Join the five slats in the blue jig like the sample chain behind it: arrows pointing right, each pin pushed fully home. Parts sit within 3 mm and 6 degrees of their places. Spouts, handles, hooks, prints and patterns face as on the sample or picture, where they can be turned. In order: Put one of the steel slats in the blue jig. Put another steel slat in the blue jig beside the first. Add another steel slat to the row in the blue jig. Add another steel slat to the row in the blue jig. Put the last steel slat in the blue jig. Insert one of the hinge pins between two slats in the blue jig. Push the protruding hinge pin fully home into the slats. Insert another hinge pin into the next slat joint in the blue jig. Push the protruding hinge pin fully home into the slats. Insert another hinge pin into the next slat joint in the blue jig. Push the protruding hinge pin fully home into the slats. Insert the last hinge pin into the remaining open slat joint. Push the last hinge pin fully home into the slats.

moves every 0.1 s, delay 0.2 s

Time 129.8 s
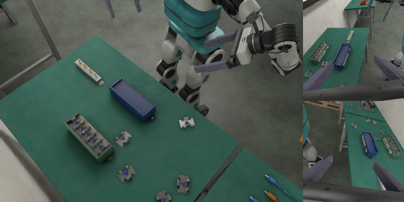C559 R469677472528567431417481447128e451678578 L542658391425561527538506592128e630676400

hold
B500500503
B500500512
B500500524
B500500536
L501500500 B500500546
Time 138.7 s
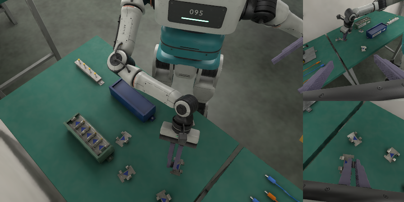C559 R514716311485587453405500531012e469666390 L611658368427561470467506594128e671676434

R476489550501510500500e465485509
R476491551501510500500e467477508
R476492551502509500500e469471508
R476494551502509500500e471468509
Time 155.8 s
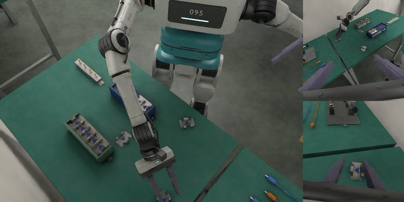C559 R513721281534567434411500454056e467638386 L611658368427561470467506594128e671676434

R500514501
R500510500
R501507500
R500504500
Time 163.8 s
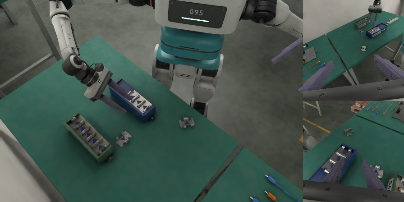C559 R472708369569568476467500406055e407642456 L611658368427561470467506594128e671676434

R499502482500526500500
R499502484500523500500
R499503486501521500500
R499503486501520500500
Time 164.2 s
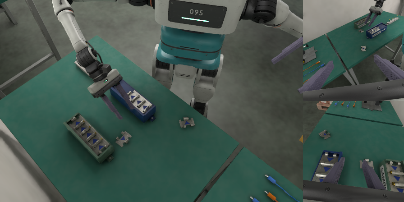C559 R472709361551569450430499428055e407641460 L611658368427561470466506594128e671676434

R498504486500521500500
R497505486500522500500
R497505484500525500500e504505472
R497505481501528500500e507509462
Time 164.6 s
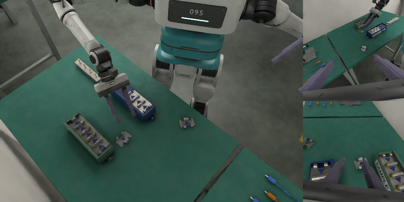C559 R471711354531570436410500456055e407642456 L611658368427561470466506594128e671676434

R497505479500530500500e513513452
R498508480500531500500
R498508481500531500500
R497510482501532500500
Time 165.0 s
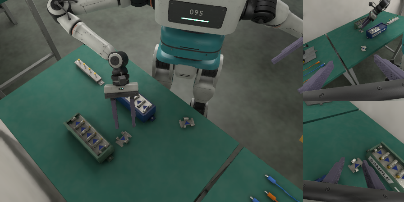C559 R470714348506571430400500491055e410646441 L611658368427561470466506594128e671676434

R497511485501532500500
R498512488500530500500e536515455
R498510492500525500500
R499508496500520500500
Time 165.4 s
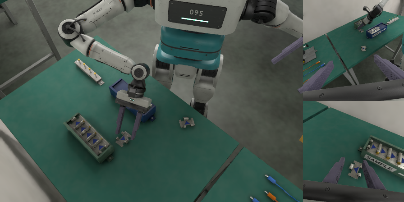C559 R470718339471572437409500542055e422654418 L611658368427561470466506594128e671676434

R499504498500511500500
hold
hold
R500500500500500500500
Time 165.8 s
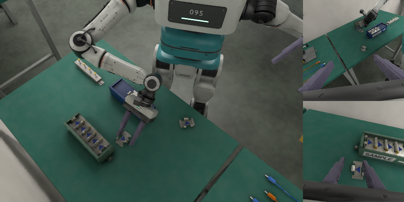C559 R469721337456571445422500562055e433658407 L611658368427561470466506594128e671676434

hold
R500501500500500500466
R500507501500499500500
R499513502
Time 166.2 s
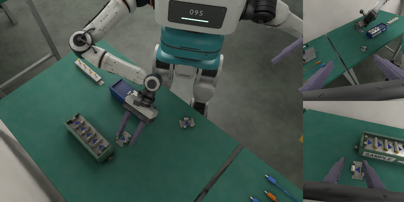C559 R469721337456571445422500563055e433658407 L611658368427561470466506594128e671676434

R499515501500499500500
R500513500
R500511500
R500508500
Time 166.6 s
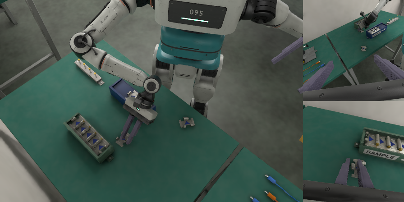C559 R469726337457572445421500562022e433660407 L611658368427561470466506594128e671676434

hold
R501501500
R501500500500500500478
hold
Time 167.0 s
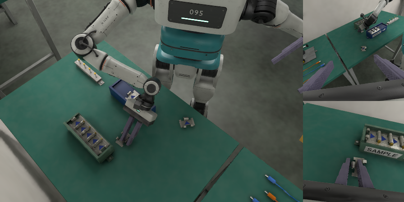C559 R469729338457571445421500562021e433662408 L611658368427561470466506594128e671676434

hold
hold
hold
hold
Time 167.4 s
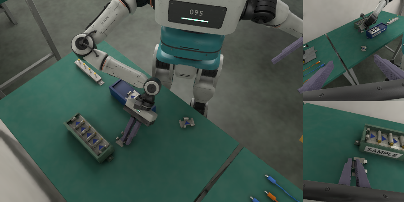C559 R469729337457571445421500562012e433662407 L611658368427561470466506594128e671676434

R500492500
R500485500500498500500
R499482501500492500500
R499483503500484500500
R499483508500477500500e470480529
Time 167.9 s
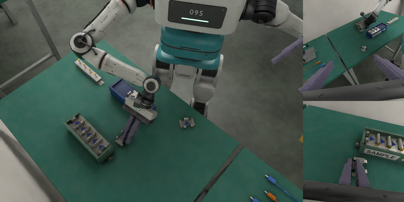C559 R469725338459572444419500559012e432660408 L611658368427561470466506594128e671676434

R499482514500472500500e465477541
R499483518500470500500e465479551
R499486521500470500500e468479557
R499488522501469500500e475482559
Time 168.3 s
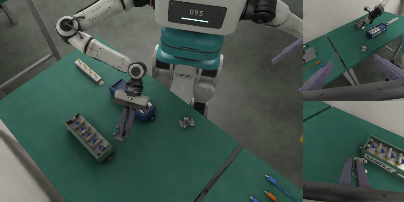C559 R469717342481571433404500527012e420652420 L611658368427561470467506594128e671676434

R500489523501469500500e481485559
R500491522500472500500e488486550
R500492520500474500500e493487541
R500494518500475500500
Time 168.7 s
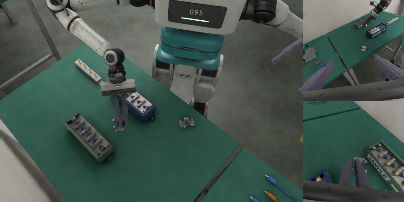C559 R468713351509572431401500487012e409645446 L611658368427561470467506594128e671676434

R499495517500477500500
R499496517500478500500
R499495518500478500500
R500496519500477500500
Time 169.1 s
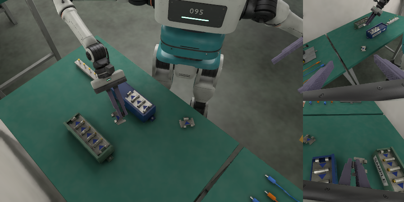C559 R468710359533572439412500452012e407641461 L611658368427561470467506594128e671676434

R500496520500475500500
R500496522500472500500
R500495524500470500500
R500496526500469500500
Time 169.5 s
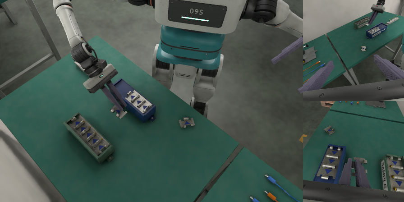C559 R467708368554572457437500422012e407640466 L611658368427561470467506594128e671676434

R500497527499469500500
R499498526499469500500
R499499526500469500500e501496477 Le501500500
R498499526501469500500
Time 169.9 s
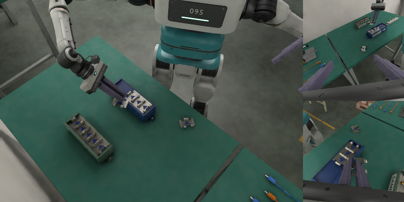C559 R467706378567572481473500404012e407640462 L611658368427561470466506594128e671676434

R498500526500469501500
R498502526500470500500
R498503525500470500500
R498505523500469500500e506497472 Le501500500
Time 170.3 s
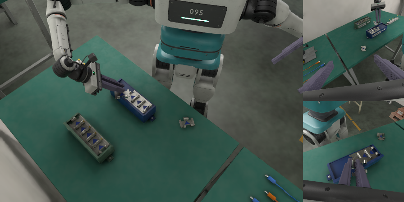C559 R466706389569572513519500402012e407639452 L611658368427561470466506594128e671676434

R498507519500471501500
R499507512500476501500
R499507507500482500500
R499505503500491500500
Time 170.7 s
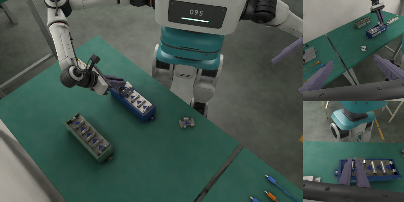C559 R465709400554572544563500423012e410639441 L611658368427561470466506594128e671676434

hold
R500500500500500500500
hold
R501501500
R500505499501500499500
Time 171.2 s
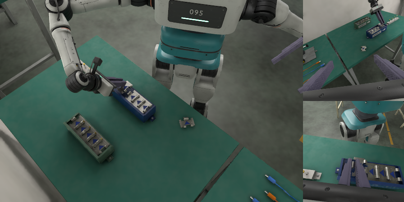C559 R465710401548572550572500431012e411639435 L611658368427561470467506594128e671676434

R499509498
R499509497
R500507497
R502506497
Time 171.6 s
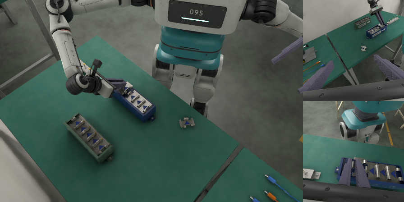C559 R465712401549571551572500431012e412640434 L611658368427561470466506594128e671676434

R503506496
R503504496
R502503497
R501503498
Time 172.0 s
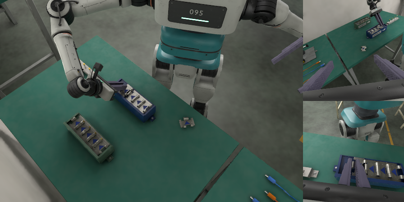C559 R466715399549571552572500431012e413642432 L611658368427561470466506594128e671676434

hold
hold
R500501500500500500510
R500501500500500500508
hold
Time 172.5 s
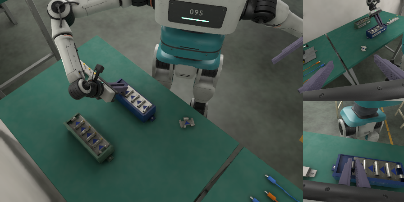C559 R466716399549571551572500431012e413642431 L611658369427561470467506594128e671676434

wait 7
R500500501
hold
hold
R500499500
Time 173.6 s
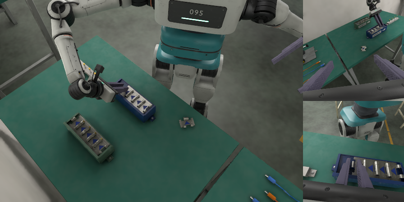C559 R466717399549571551572500431020e413642431 L611658368427561470466506594128e671676434

R500491500
R502482500500502500500
R510482495500509500500
R519488491500517500536e495493512 Le500501500
R528492486499524501500
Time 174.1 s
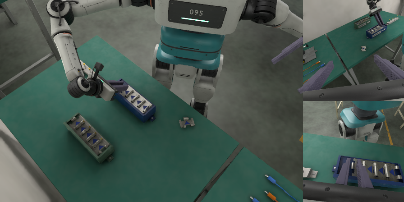C559 R467713399549571551572500430020e412641433 L611658368427561470467506594128e671676434

R534494482499529502500
R537496481499532502500
R538498480499532501500
R538500480499532501500
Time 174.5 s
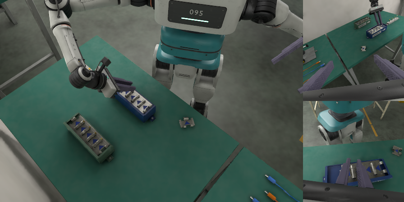C559 R478709393562572531545501411020e410639439 L611658368427561470467506594128e671676434

R537502480499532502500e498495509
R534503481500531502500
R532503483500528502500
R528503485500525501500
